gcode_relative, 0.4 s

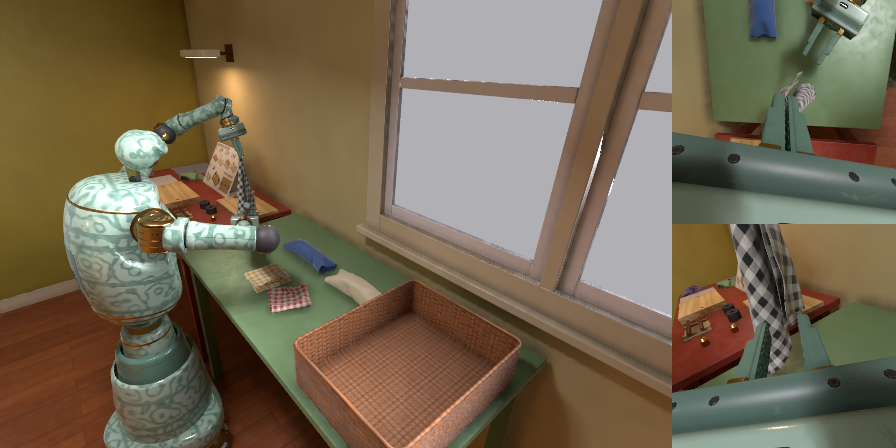R 497 79 183, 50 87 -4, 87 -50 0, 29. L 533 163 426, 13 -34 -93, -96 19 -21, 2. Base. Camera -78 -1315 819, 55 72 -43, 79 -61 0

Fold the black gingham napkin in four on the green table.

T1 G91 G1 X16.4 Y26.5 Z-1.4
T2 G91 G1 X0.0 Y0.0 Z0.0 A0.0 B0.0 C0.0 S0.0
